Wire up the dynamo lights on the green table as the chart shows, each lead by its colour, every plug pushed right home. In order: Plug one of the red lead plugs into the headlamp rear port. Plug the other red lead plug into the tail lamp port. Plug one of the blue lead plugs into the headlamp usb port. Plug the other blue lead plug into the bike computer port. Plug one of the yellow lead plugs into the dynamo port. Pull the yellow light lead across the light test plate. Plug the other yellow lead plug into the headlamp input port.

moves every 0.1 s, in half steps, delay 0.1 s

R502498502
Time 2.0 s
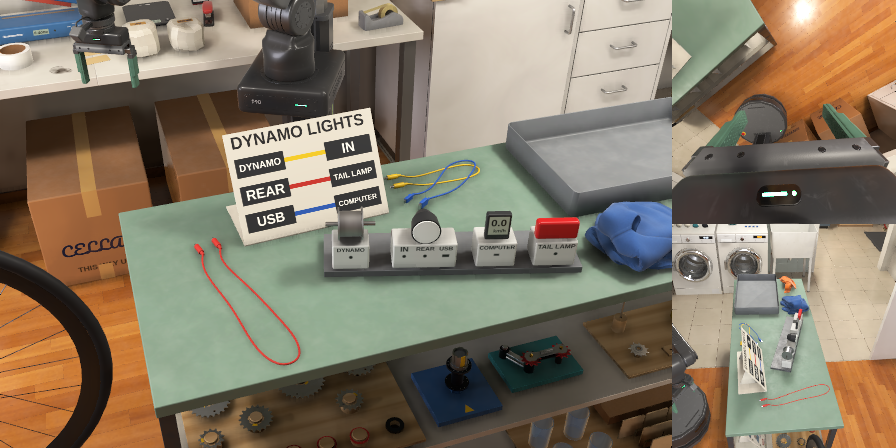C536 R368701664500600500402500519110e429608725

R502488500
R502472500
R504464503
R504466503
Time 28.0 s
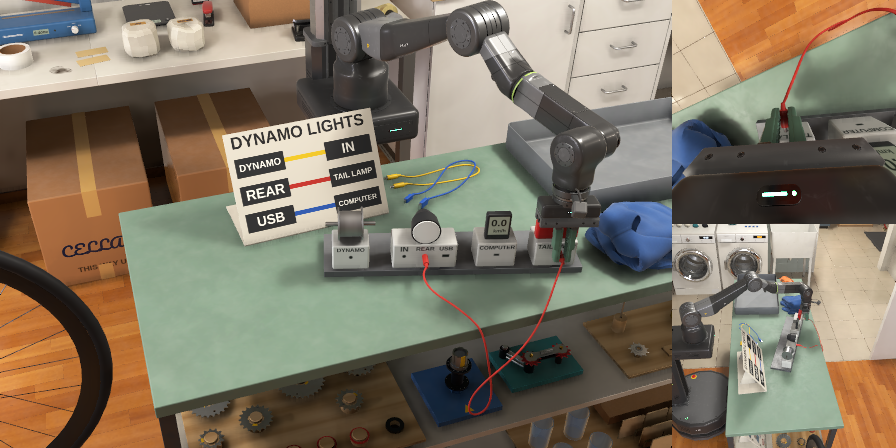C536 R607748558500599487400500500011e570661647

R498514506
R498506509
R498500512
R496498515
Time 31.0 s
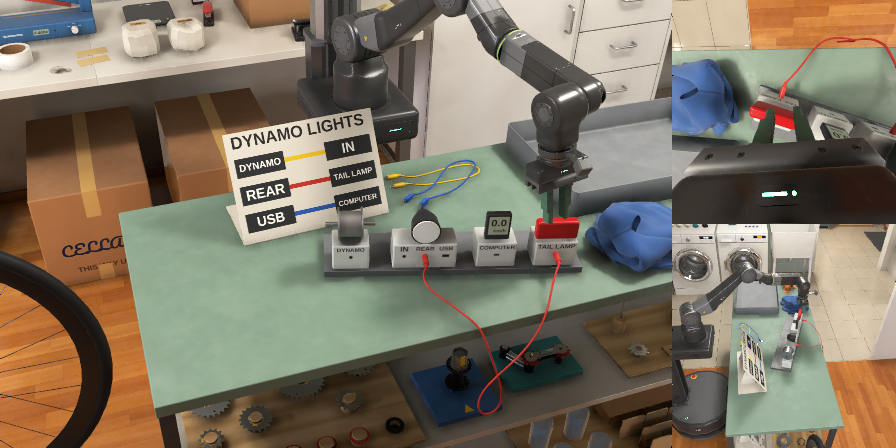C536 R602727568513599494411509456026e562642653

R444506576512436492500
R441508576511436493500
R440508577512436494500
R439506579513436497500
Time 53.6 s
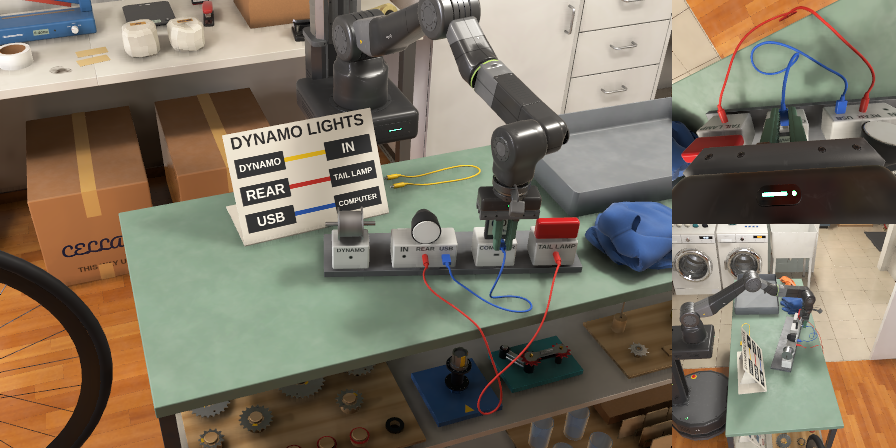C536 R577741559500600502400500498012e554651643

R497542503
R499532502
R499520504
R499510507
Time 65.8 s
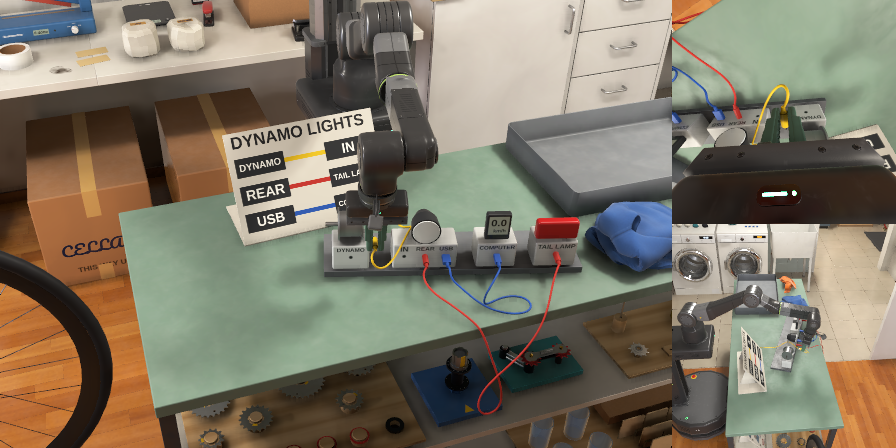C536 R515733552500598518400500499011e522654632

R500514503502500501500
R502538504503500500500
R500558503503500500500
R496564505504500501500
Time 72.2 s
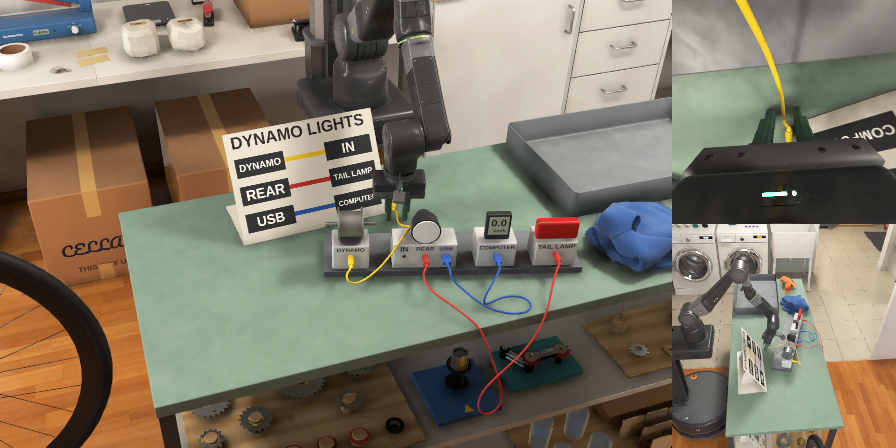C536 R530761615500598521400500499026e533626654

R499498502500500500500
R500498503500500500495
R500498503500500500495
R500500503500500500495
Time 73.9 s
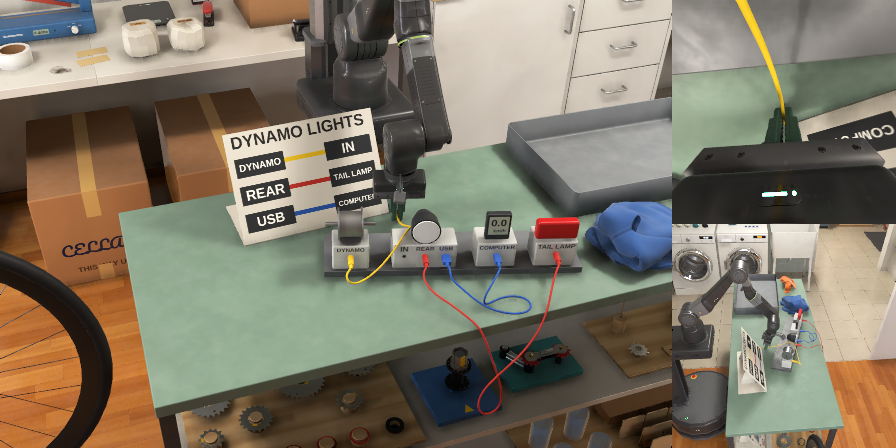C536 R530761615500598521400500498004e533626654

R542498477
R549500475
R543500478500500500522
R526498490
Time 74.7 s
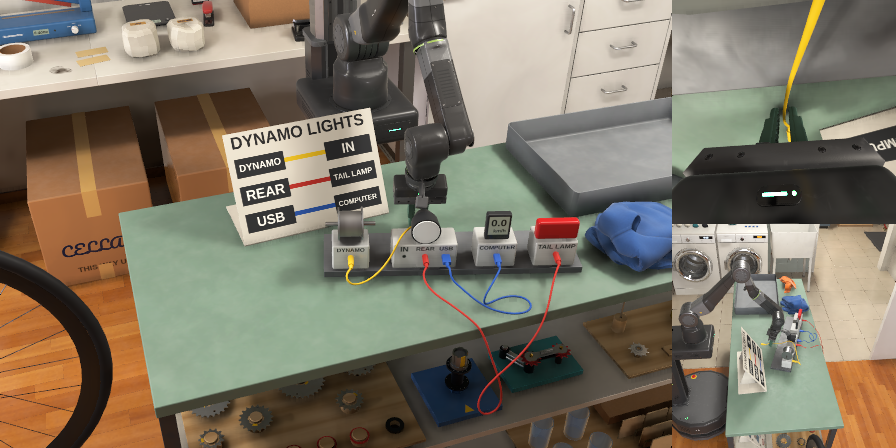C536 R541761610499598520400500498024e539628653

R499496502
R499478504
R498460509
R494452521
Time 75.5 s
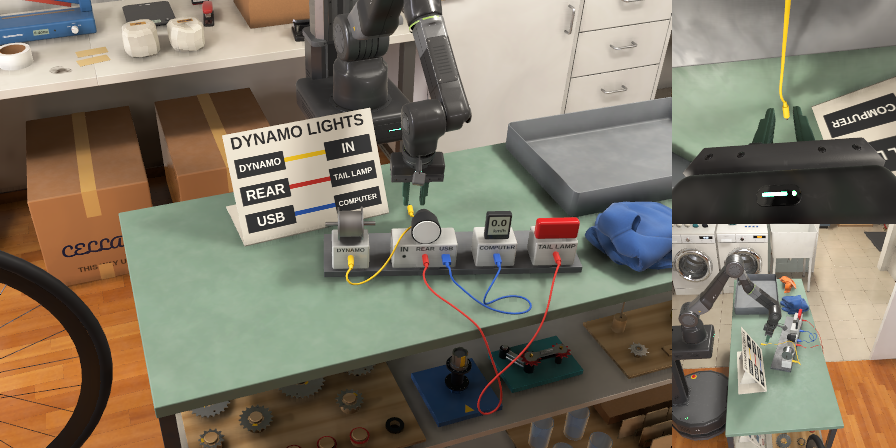C536 R539749615500598520400500498026e536619662

hold
R500500503
hold
R499502504498500499500
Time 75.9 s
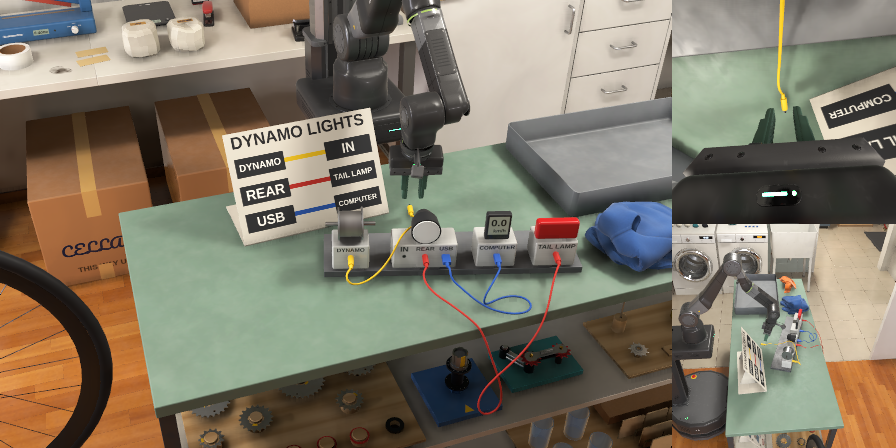C536 R538747617499598520400500498026e535617663

R500520513496500499500
R500540523492498501500
R501548521490498500500
R500546516493498499500
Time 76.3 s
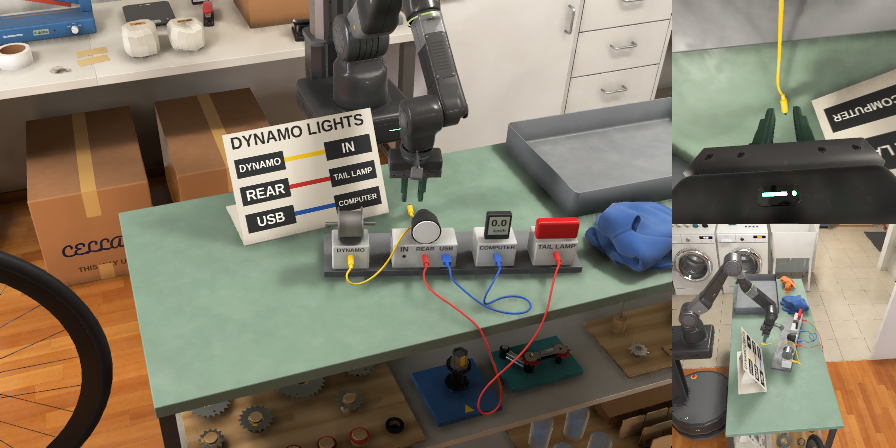C536 R538752619499599517400500497026e536618663

R499540507
R499534504
R500520503
hold
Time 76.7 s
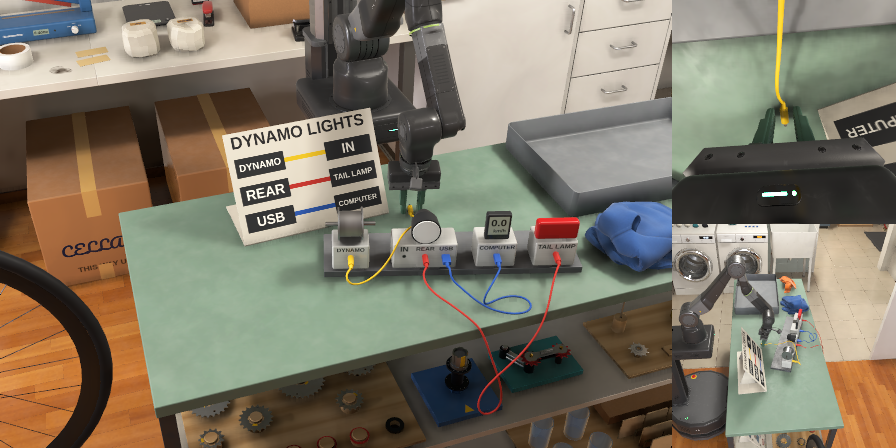C536 R538761621500599514400500497026e539622659

R499502502498500499474
R499500502
hold
hold
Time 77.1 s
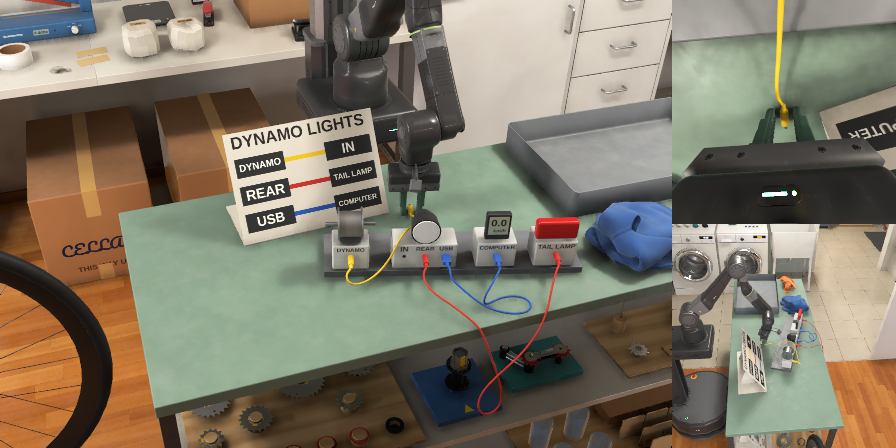C536 R539762621500599514400501497025e539623659

hold
hold
hold
hold
R498472490
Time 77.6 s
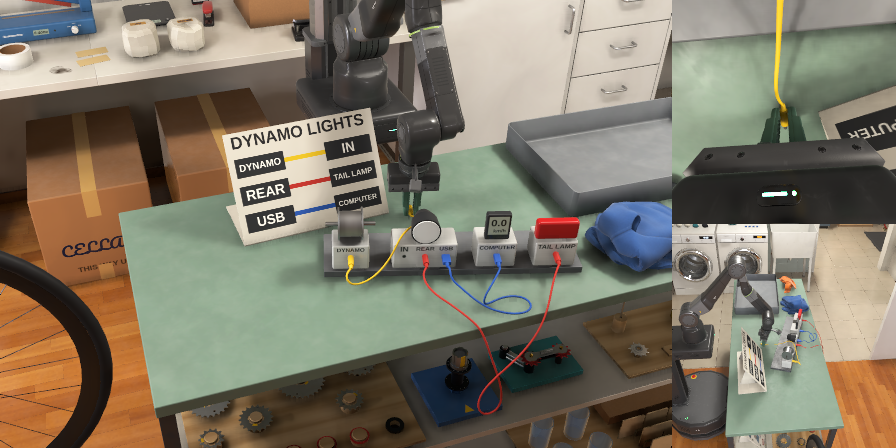C536 R538762621500599514400500497011e539623659

R494438479
R490412471
R491398464
R488394457
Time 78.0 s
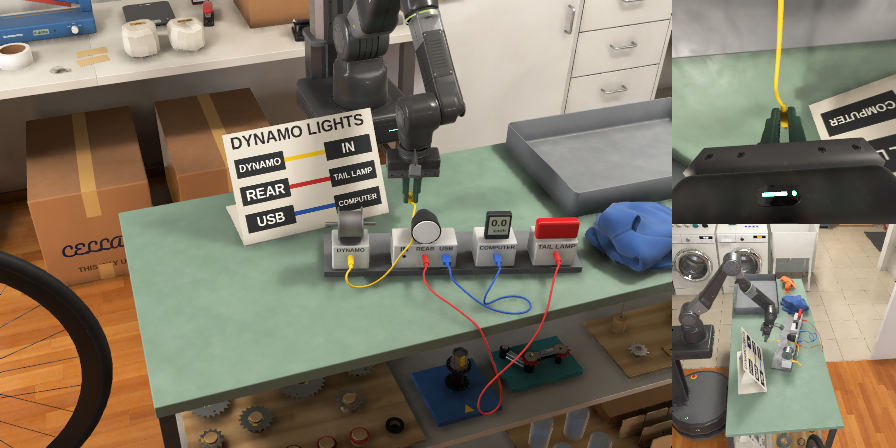C536 R537747616500599513400501497011e535617664

R485396452
R480402445
R477406440499502502500
R475412433
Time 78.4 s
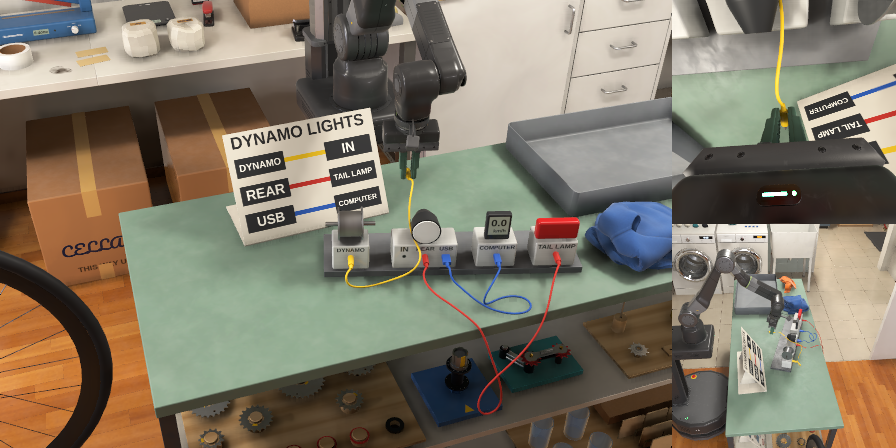C536 R534725604500599513400501497011e530611670

R474416427
R472420423
R472422420
R473430416
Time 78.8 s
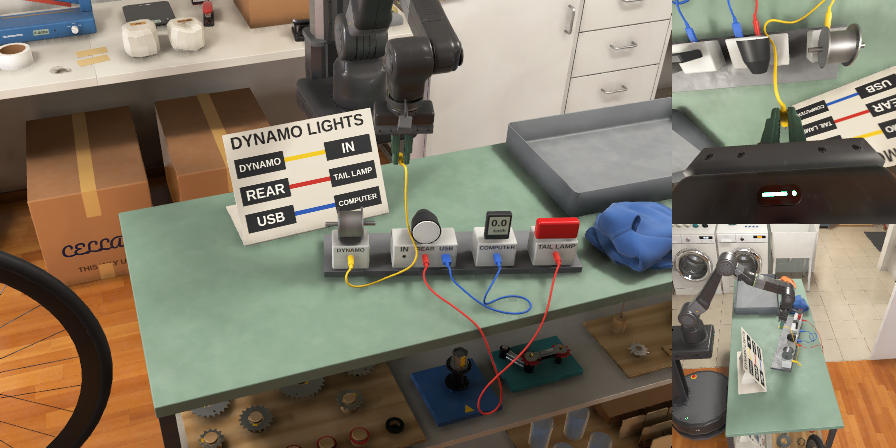C536 R528706587500599513400500498011e526613667

R477444414
R486470406
R495498401
R505532411
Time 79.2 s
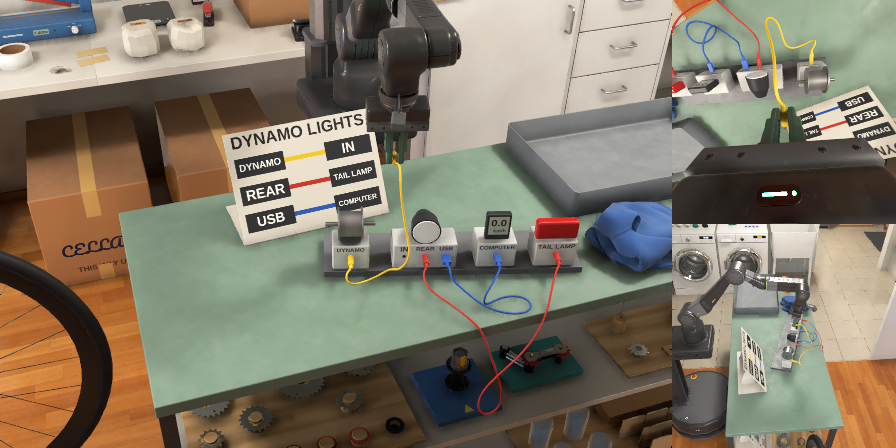C536 R524696567500599513400500498011e525623654

R511558432
R515582463
R519600490
R521608506
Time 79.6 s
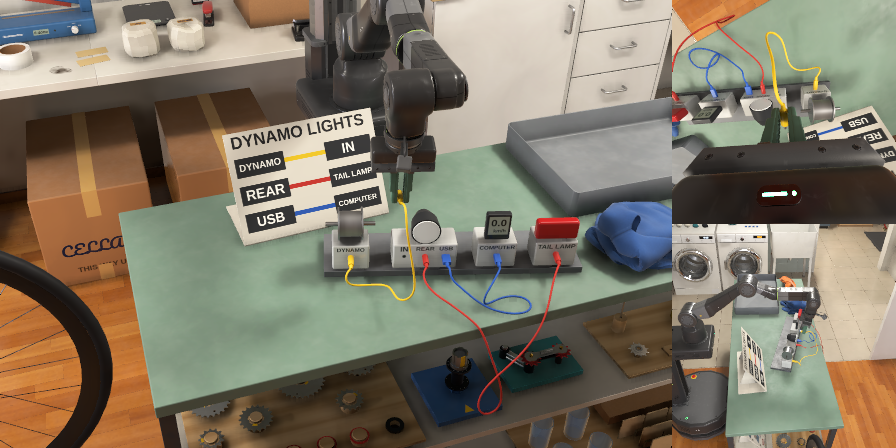C536 R526710554500599514400500498011e527642640

R518606512
R514586511
R511558509
R506528505
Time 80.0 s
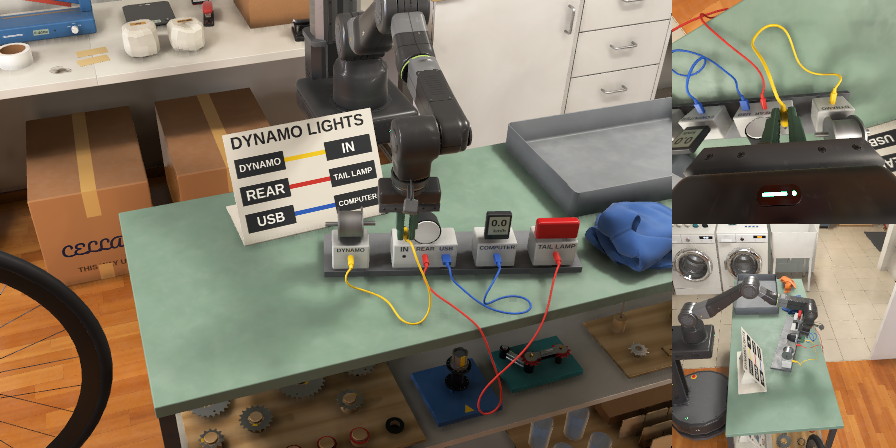C536 R530731556500599513400500498011e529646638

hold
hold
R500498503
R500504503500502500500
R501528506
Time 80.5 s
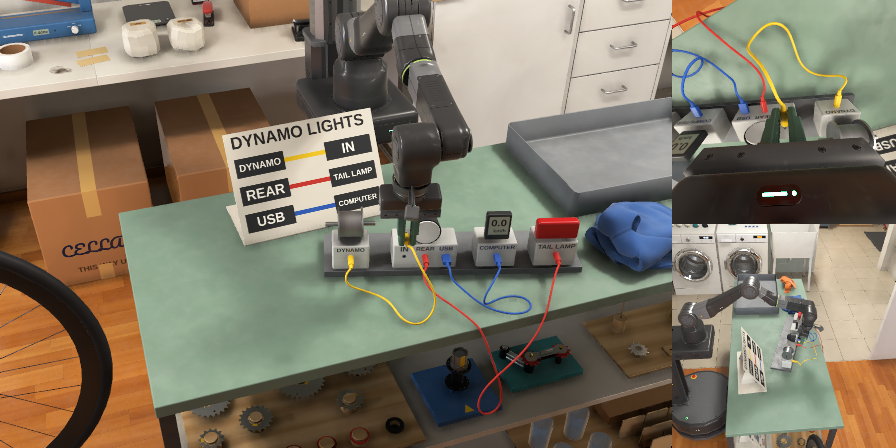C536 R530734556500599513400500498011e530647637

R502552507
R502560504
R500554503500500500500
R499542504
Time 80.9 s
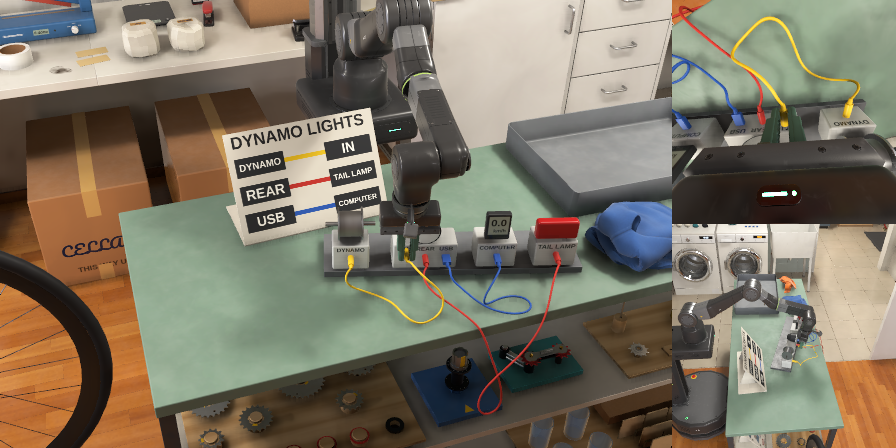C536 R531745557500599513400500498011e530650635

R500526503
R501514506
R500506510
R500500513
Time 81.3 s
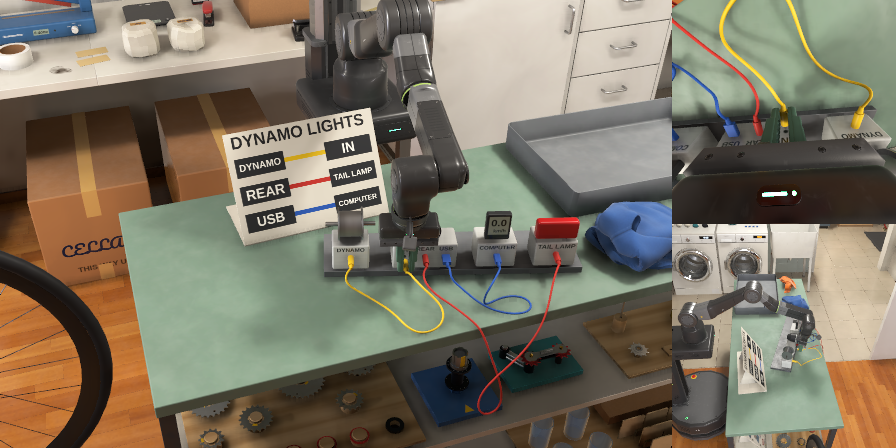C536 R531751558500599514400500498011e531653634

R500498516
R500498516
R500498516
R501498518
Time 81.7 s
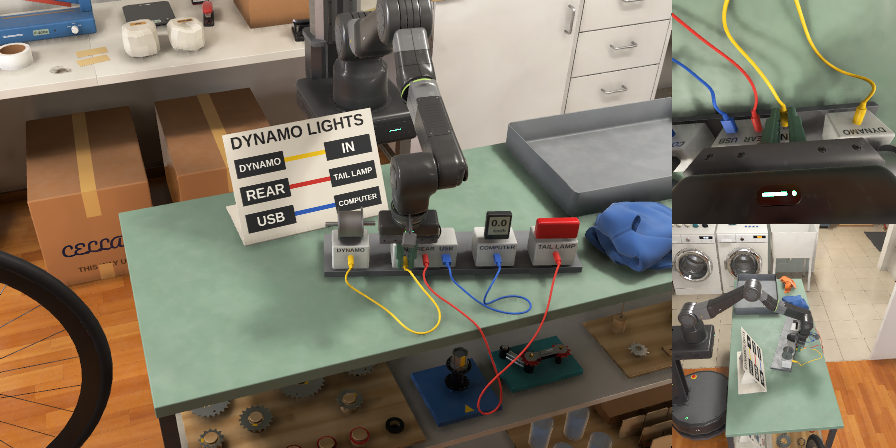C536 R531751560500599513400500498011e531650635

R501498521
hold
hold
R499498507
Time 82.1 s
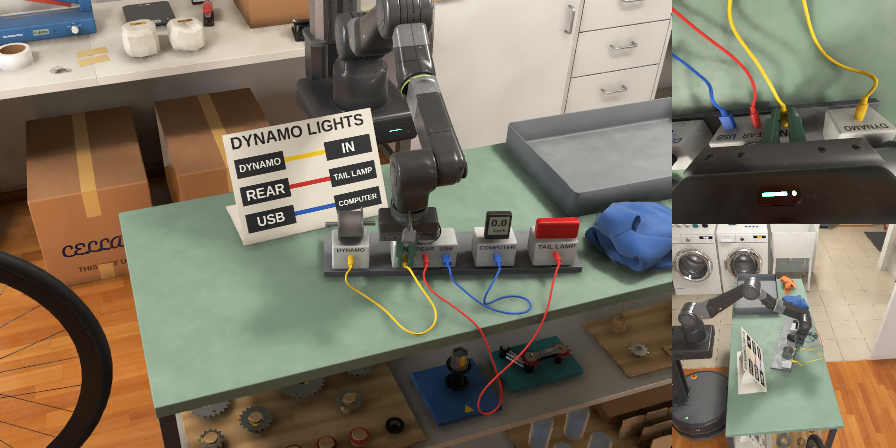C536 R531751562500599512400500498011e531648637

R500498503
hold
R500498500
hold
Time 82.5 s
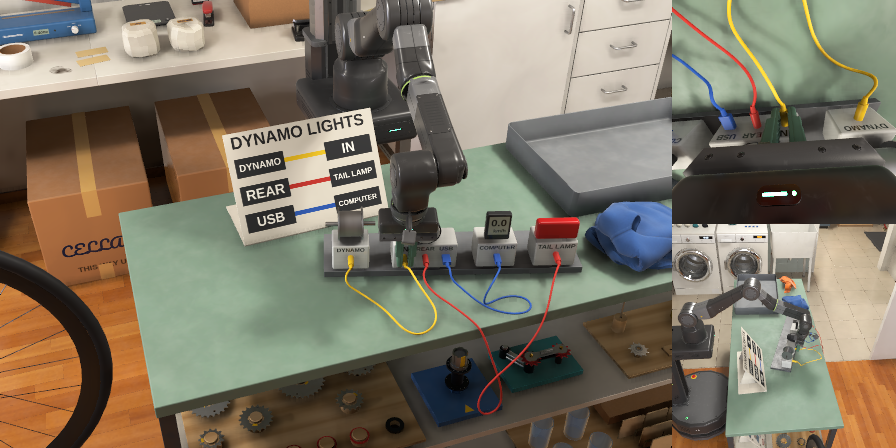C536 R531751562500599513400500498011e531649636

hold
R500498500500500500515
hold
hold
hold
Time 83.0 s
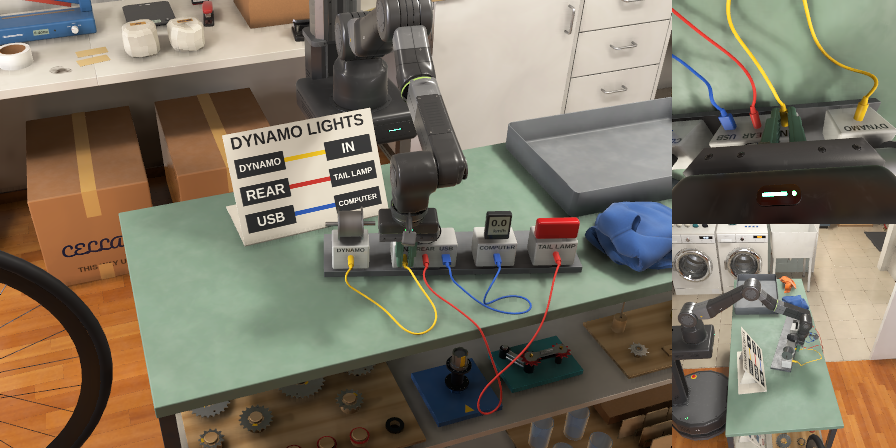C536 R531751562500599514400500498011e531649636

hold
hold
R500482503
R500450500
R500416497
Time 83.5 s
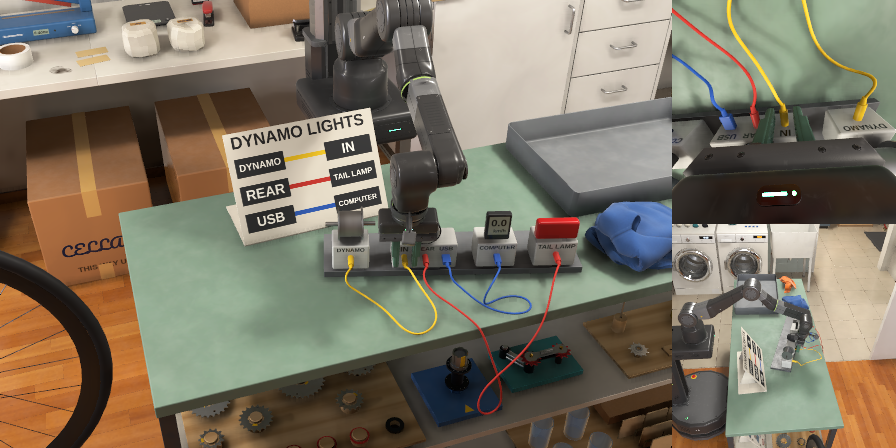C536 R531749561500599514400500498026e531649636

R501390496
R499382504
R498386519
R494402542500500500524
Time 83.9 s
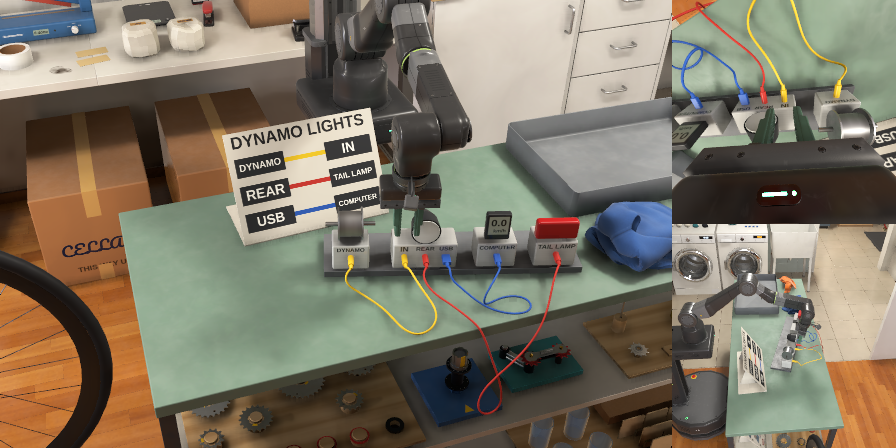C536 R531728561500599513400500498026e529640641

R492424571
R491448581502500501534
R493466569
R496482546
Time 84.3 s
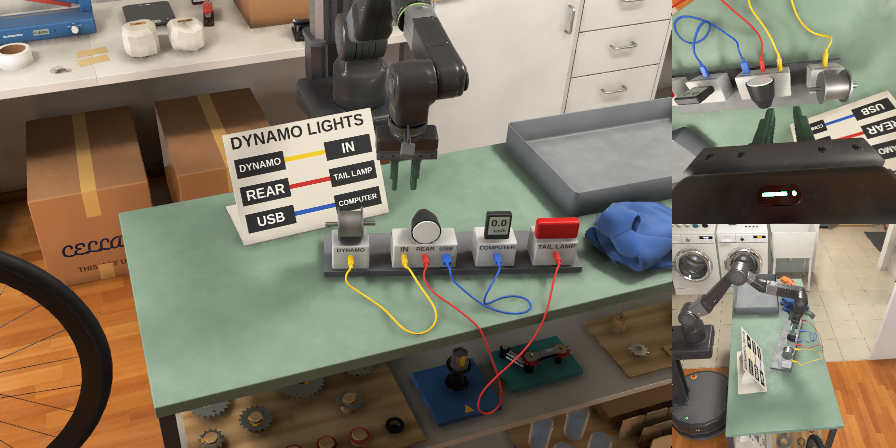C536 R529710574500599513400500498026e527624654

hold
hold
hold
R499498504
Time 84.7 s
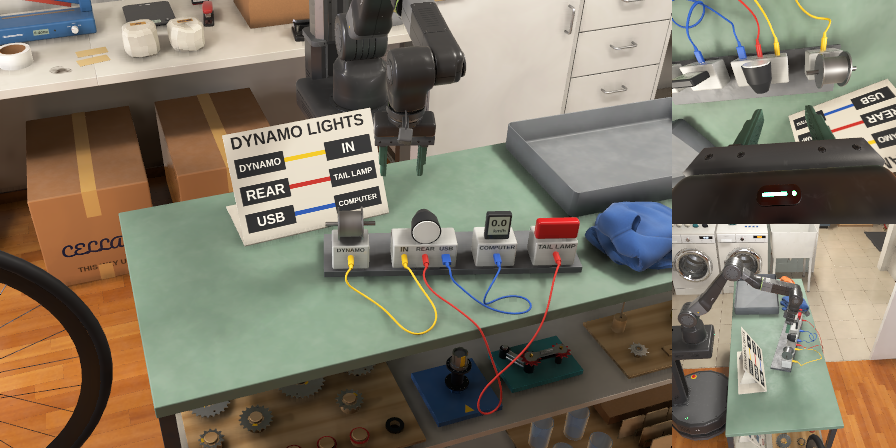C536 R528708579499599514400500498060e527619659

R499498504
hold
hold
hold
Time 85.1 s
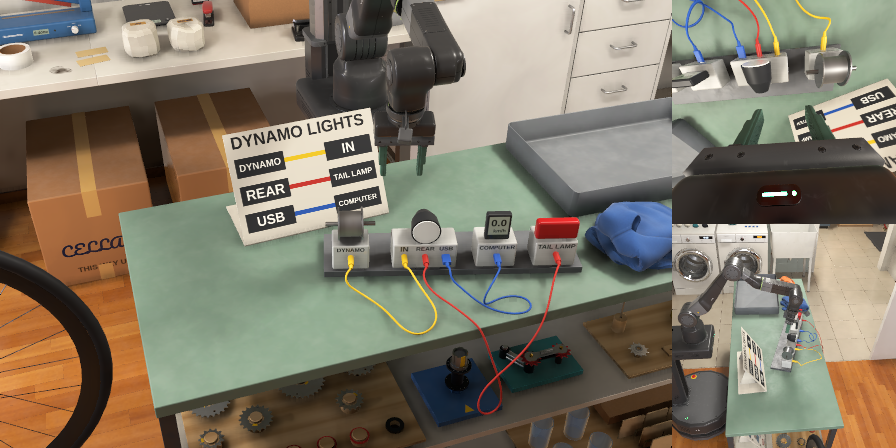C536 R528708579499599514400500498060e527619659

hold
hold
hold
hold
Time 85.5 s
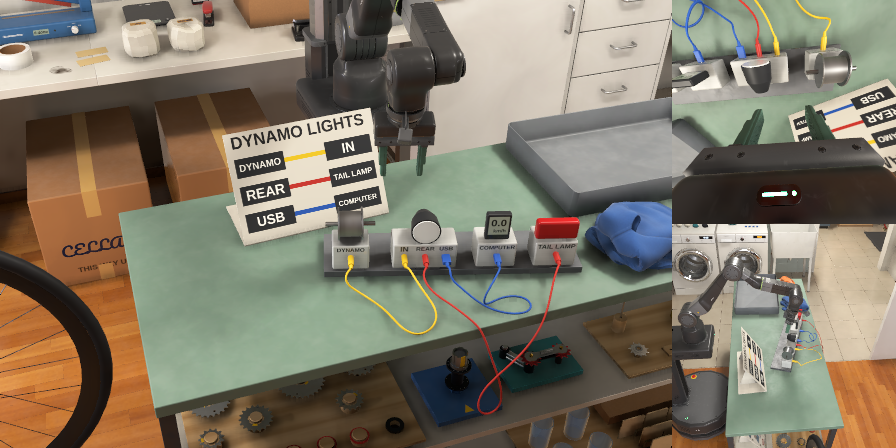C536 R528708579499599514400500498060e527619659

hold
